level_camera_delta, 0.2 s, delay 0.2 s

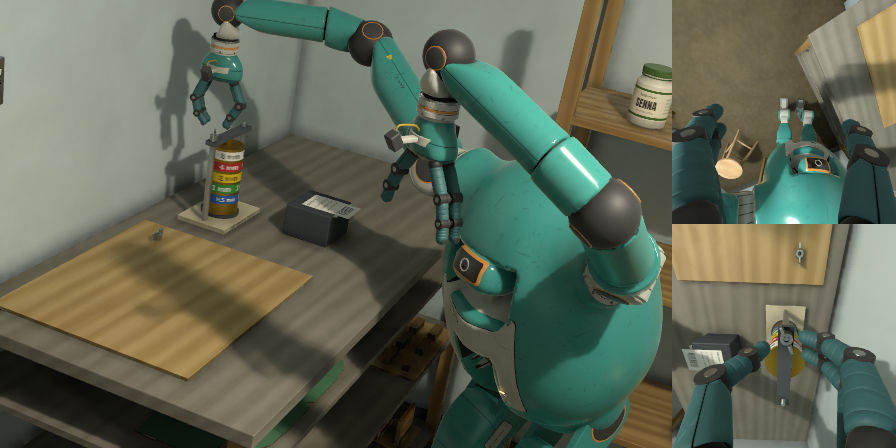R -146 722 2198, 0 100 -1, -95 1 33, 32, tips 0 -24 146, 12 24 146, -12 27 147. L 208 570 1443, 0 100 0, -54 0 84, 126, tips 0 75 145, 12 -74 147, -12 -74 147. Base. Camera 1774, 6 39 92, 99 -15 0

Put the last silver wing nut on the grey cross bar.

R493501491500500500501t500499500i500501501m500498499 L500500500 B500500500
